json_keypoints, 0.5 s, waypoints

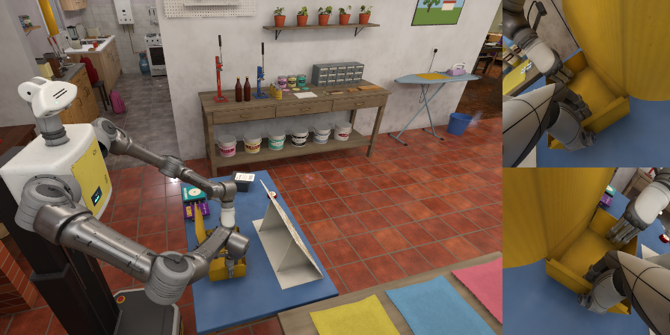R 578 -116 805, -6 -29 -96, -7 96 -28, 6, tips 17 40 134, 25 62 135, 6 61 133, -11 64 130. L 566 99 819, -7 14 -99, -5 99 15, 30, tips 15 -30 134, 25 -76 136, 7 -77 135, -11 -74 131. Base. Camera 570 -867 1821, 11 83 -54, 99 -13 0
{"right": {"points": [585.0, -81.1, 920.0, 579.1, -128.0, 809.0, 577.2, -103.3, 801.7], "thumb": [16.8, 39.5, 133.6], "index": [25.1, 61.8, 135.0], "middle": [6.3, 61.4, 133.4], "ring": [-11.2, 64.0, 130.3]}, "left": {"points": [574.1, 81.6, 937.5, 564.4, 123.2, 822.7, 566.7, 74.2, 815.4], "thumb": [15.3, -30.5, 133.8], "index": [24.9, -75.6, 135.5], "middle": [6.7, -76.9, 134.9], "ring": [-11.2, -74.2, 131.1]}, "base": [0.0, 0.0, 0.000]}

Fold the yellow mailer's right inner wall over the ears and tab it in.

{"right": {"points": [584.9, -81.1, 917.9, 578.9, -125.6, 806.2, 577.4, -106.5, 800.4], "thumb": [10.8, 52.3, 129.1], "index": [24.5, 58.1, 133.8], "middle": [6.5, 58.1, 132.0], "ring": [-11.2, 64.5, 130.3]}, "left": {"points": [574.5, 92.5, 938.4, 565.0, 115.8, 820.3, 566.4, 89.1, 818.0], "thumb": [15.7, -42.8, 130.2], "index": [24.3, -66.4, 133.2], "middle": [6.5, -70.9, 134.1], "ring": [-11.2, -72.8, 130.5]}}
